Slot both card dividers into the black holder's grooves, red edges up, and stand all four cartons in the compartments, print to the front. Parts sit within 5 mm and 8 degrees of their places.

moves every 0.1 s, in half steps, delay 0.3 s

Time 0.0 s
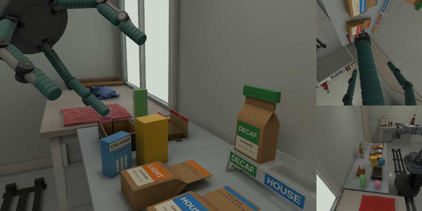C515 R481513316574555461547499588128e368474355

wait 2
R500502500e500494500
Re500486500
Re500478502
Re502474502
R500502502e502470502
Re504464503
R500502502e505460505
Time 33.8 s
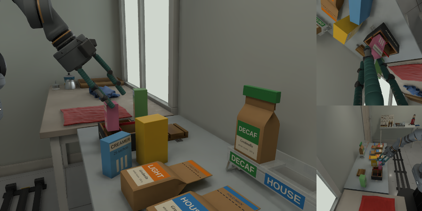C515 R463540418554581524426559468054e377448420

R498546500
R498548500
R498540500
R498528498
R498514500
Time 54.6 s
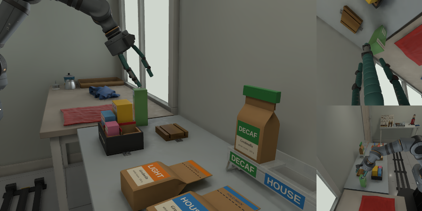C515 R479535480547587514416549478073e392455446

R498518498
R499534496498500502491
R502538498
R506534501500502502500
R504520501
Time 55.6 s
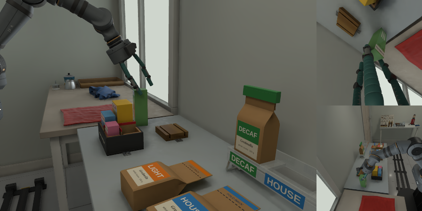C515 R480543479546588513415548479064e395458447

hold
hold
hold
R500484500
R500462498
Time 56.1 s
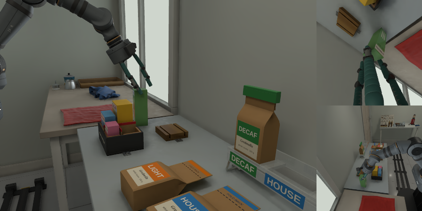C515 R480543479546588513415548479055e395458447

R501434494
R500416488500498500500
R500406478
R498404463500496500500
R497408447500496500500
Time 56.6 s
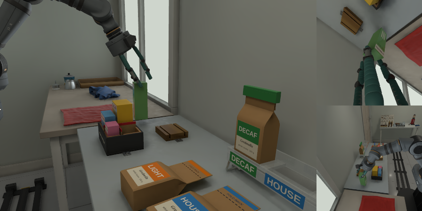C515 R480534479546588513415548479055e393456446

R495416434500496500500
R494428422500494500500
R493440411500494500500
R491456403498494500500
R490468399498494500500
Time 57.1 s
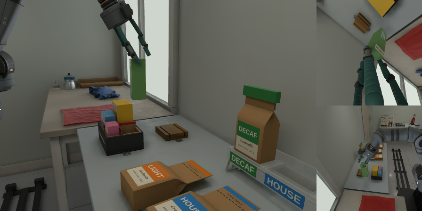C515 R479510466546588515416548475055e389449438

R490480395500494502500
R491492393500494502500
R491506401500494502500e498498477
R491516413500494500500
R492524444498496500500
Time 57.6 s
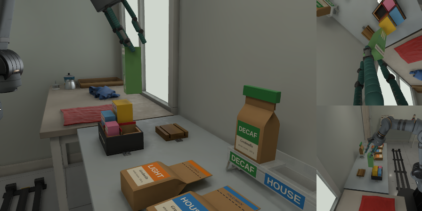C515 R477500443545587518418549471055e385445427

R496526467498498502500
R498518487498498502500
hold
hold
hold
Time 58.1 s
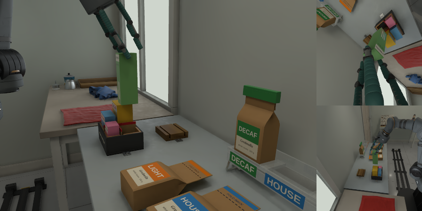C515 R475505423544587520419549466055e385445422

hold
hold
hold
R498498502
hold
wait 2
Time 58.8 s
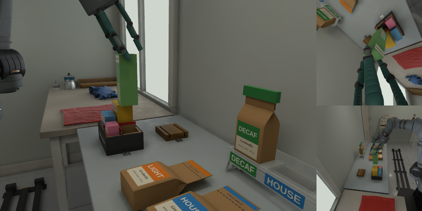C515 R475505423544587520420549466055e385445422

R502510500502500500500
R504524501502500498500
R504542501
R500556500
R498560500500498500500
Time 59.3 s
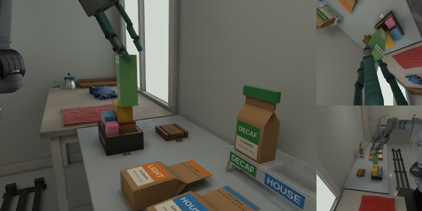C515 R475506423544587520419549466055e385445422

R498556502
R496546499
R496536501
R493530503
R491530503
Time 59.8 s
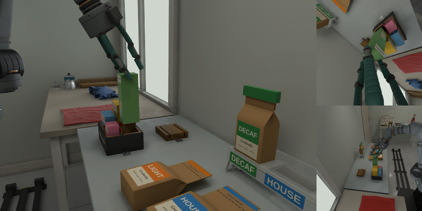C515 R476521423545587521420550466055e386445422

R494534501
R498540500
R500548500
R500552500
R498544500
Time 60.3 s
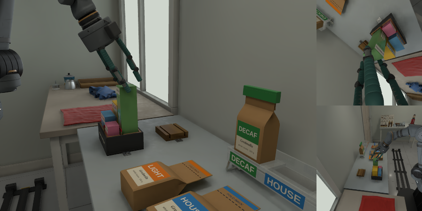C515 R475530424545587521420550466055e387446422

R498530500
R498514500
hold
hold
hold
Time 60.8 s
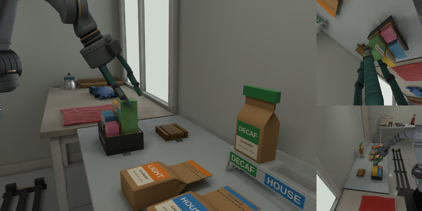C515 R475541424545587521420550466055e391448421

R500500500500500500507
R500496500500500500508
R496482499
R491462496500500500517
R485436493
R481420493500500500521
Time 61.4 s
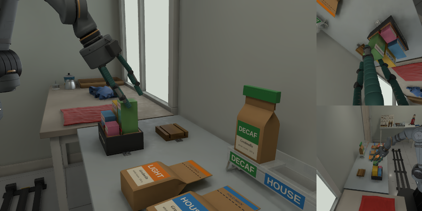C515 R475541424545587521420550466063e391448421

R483426491
R489444494
R494470497
hold
hold
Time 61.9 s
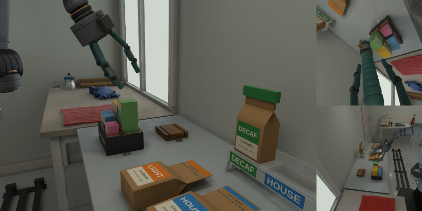C515 R470524422546586521421550466087e382445423

hold
hold
hold
hold
hold
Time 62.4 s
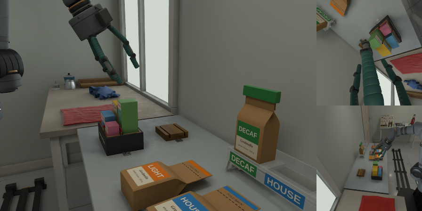C515 R470521422545587521420550466087e381444423

hold
hold
hold
hold
hold
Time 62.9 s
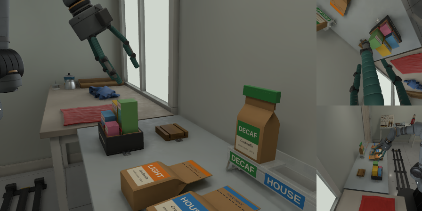C515 R470521422546587521420550466087e381444423

done
